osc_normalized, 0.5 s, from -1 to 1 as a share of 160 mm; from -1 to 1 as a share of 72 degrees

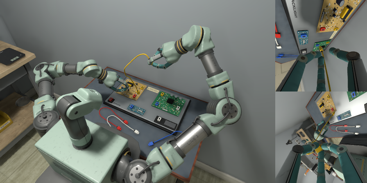R 471 -57 1250, -1 70 -71, -87 -36 -35, 12, tips 0 -15 146, 8 5 144, -15 9 146. L 475 106 1015, 46 -57 -68, 79 62 2, 18, tips 0 34 146, 8 -5 147, -8 -5 147. Base. Camera -172 -312 1744, 63 33 -71, 47 -88 1

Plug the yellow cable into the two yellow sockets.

[0.001, -0.003, 0.000, 0.000, 0.000, 0.000, 1.00, 0.000, 0.000, 0.000, 0.000, 0.000, 0.000, 0.000, 0.000, 0.000, 0.106, -0.259, -0.150, 0.007, -0.007, 0.007, 0.74, 0.000, 0.000, 0.000, 0.000, 0.000, 0.000, 0.000, 0.000, 0.000, 0.000, 0.000, 0.000]
